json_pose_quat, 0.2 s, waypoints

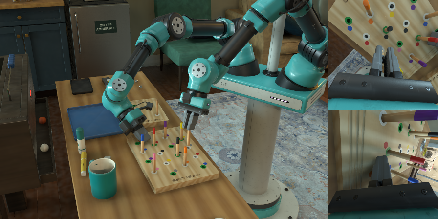R 794 -117 35, 0 78 -63, 0 63 78, 0. L 734 31 115, 42 2 -91, 6 -100 0, 9. Camera 1605 619 709, -70 -56 -45, -62 78 0
{"right": {"position": [0.794, -0.117, 0.035], "rotation": [0.001, -0.002, -0.903, -0.431], "gripper": 0.000}, "left": {"position": [0.734, 0.031, 0.115], "rotation": [0.005, -0.976, -0.028, -0.215], "gripper": 0.009}}

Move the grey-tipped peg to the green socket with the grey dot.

{"right": {"position": [0.794, -0.117, 0.029], "rotation": [0.000, -0.001, -0.907, -0.422]}, "left": {"position": [0.757, 0.042, 0.122], "gripper": 0.000}}
